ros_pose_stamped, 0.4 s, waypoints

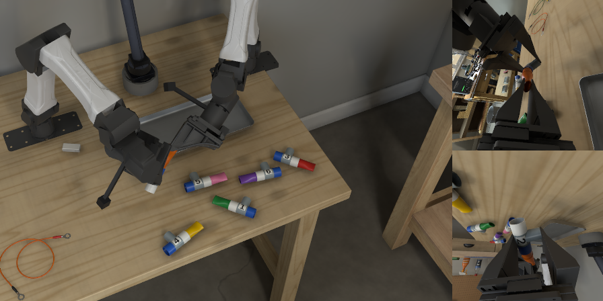R 376 -117 881, -20 54 -82, -86 -50 -12, 46. L 340 -45 923, 47 -80 -37, -56 5 -83, 12. Camera 1245 -395 2139, -54 30 -78, 44 90 4
right_pose: {position: {x: 0.3763, y: -0.1172, z: 0.8806}, orientation: {x: -0.835, y: 0.461, z: 0.226, w: 0.198}}
right_gripper: {position: 0.0455}
left_pose: {position: {x: 0.3402, y: -0.0449, z: 0.9231}, orientation: {x: -0.399, y: 0.724, z: -0.563, w: 0.016}}
left_gripper: {position: 0.0117}

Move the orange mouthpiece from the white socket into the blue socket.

right_pose: {position: {x: 0.3784, y: -0.1210, z: 0.8869}, orientation: {x: -0.847, y: 0.478, z: 0.163, w: 0.166}}
right_gripper: {position: 0.0409}
left_pose: {position: {x: 0.3433, y: -0.0483, z: 0.9241}, orientation: {x: -0.401, y: 0.725, z: -0.560, w: 0.016}}
left_gripper: {position: 0.0074}
